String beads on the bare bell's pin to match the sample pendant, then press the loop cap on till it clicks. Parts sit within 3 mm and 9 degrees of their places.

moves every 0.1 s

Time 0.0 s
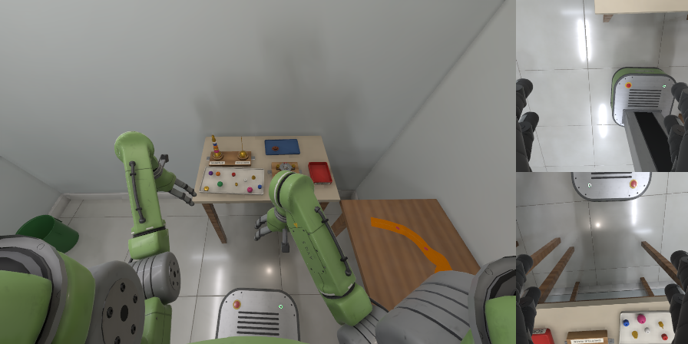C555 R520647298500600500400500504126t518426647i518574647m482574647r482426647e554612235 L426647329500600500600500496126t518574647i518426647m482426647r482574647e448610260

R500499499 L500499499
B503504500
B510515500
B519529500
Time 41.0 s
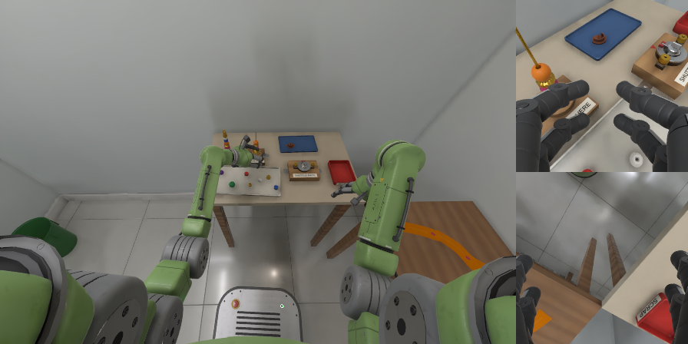C555 R584647319499600499440500580126t518426647i518574647m482574647r482426647e558611253 L504657385563557553564501423025t518521646i518480646m482480646r482521646e457629276

L521504475500519500500
L520504475499519499500
L520504476499519499500
L521504476500519500500
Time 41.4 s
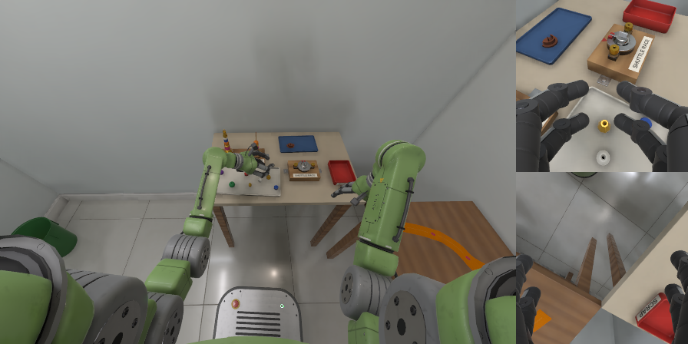C555 R584647319500600499440500580126t518426647i518574647m482574647r482426647e558611253 L513659374575557533540500409025t518521647i518479646m482479646r482521647e457629277

L522505475500519500500
L522510474500518500500
L520514475500515500500
L513517483500509500500
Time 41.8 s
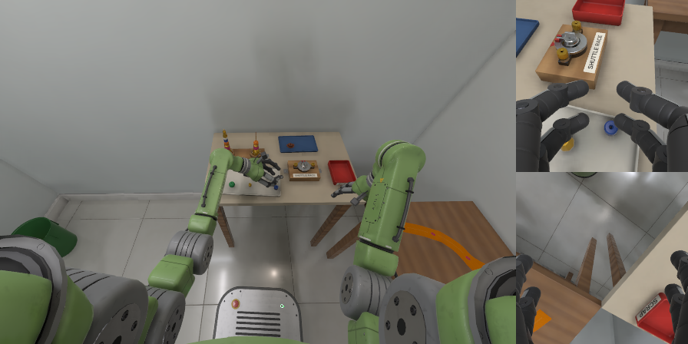C555 R584647319500600499440500580126t518426647i518574647m482574647r482426647e558611252 L523663363581558514516501401025t518521647i518479646m482479646r482521647e459628278

L506517492500504500500
L501510497
hold
L499500500
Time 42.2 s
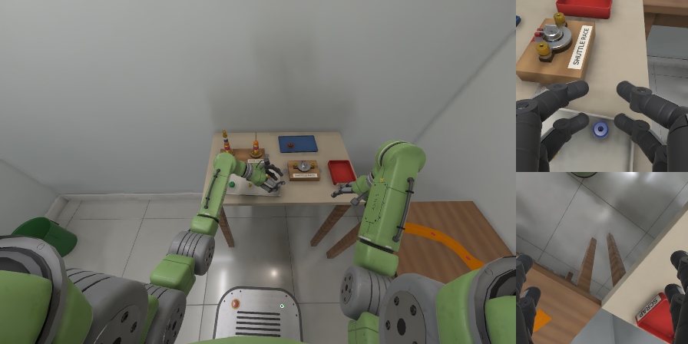C555 R584647319500600499440500580126t518426647i518574647m482574647r482426647e558611252 L524668361581558511512501401025t518521647i518479646m482479646r482521647e460629278

hold
L499501499
L499508499
L499517499
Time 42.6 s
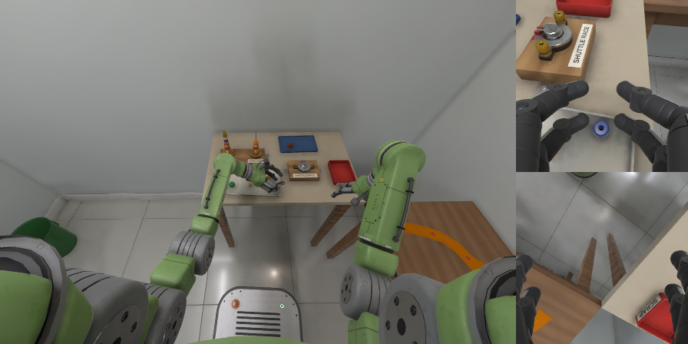C555 R584647319500600499440500580126t518426647i518574647m482574647r482426647e558611253 L524670361581558511513501401025t518521647i518479646m482479646r482521647e460629279

L499518500
L498515500
L499508499500500500500
hold
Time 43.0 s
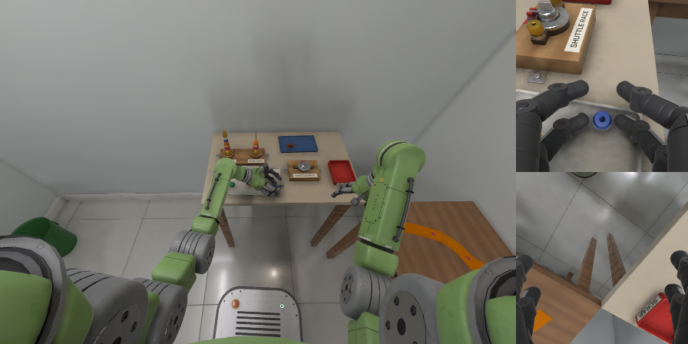C555 R584647319500600499440500580126t518426647i518574647m482574647r482426647e558611252 L524676361581558510512500401025t518521647i518479646m482479646r482521647e460630279

L500499499
hold
Lt500497500i500502500m500502500r500497500
L499500499t500492500i500508500m500507500r500492500
L499501499t500499500i500501500m500501500r500498500
